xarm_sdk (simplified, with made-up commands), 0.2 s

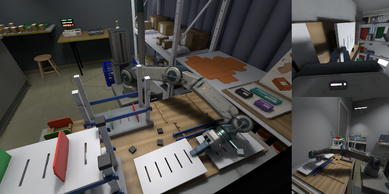R 707 29 873, -9 -85 -51, -6 -51 86, 15. Base. Camera 881 -272 1420, -70 33 -63, 44 90 -1
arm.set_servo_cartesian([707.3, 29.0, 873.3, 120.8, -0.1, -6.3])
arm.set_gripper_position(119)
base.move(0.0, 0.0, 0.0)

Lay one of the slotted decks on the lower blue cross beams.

arm.set_servo_cartesian([707.3, 29.3, 871.8, 121.8, -0.1, -6.3])
arm.set_gripper_position(0)
